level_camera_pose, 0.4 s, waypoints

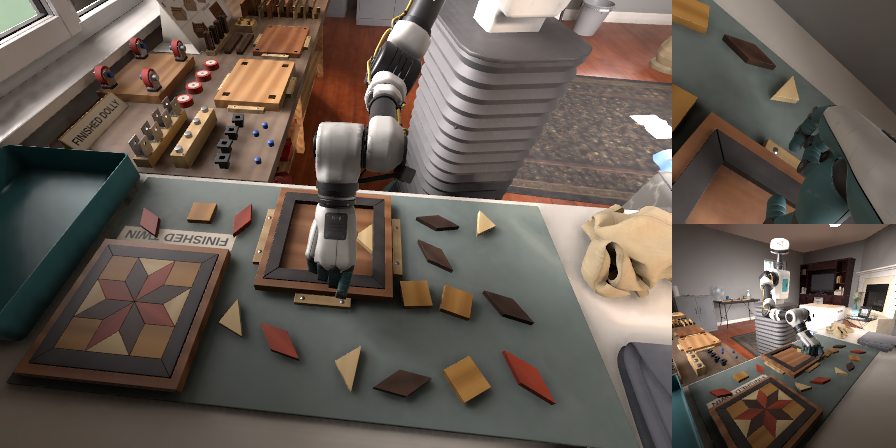R 17 491 286, 0 100 0, -7 0 -100, 29, tips 16 16 108, 16 78 107, 6 44 74, -10 40 64, -21 39 59. Base. Camera 538, 1 77 64, 100 -1 0
R504623322500600500493500400029t500500500i500500500m500500500r500500500l500500500 B500500500

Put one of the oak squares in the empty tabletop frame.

R533624318500600500502500400030t500499499i499500500r500500501
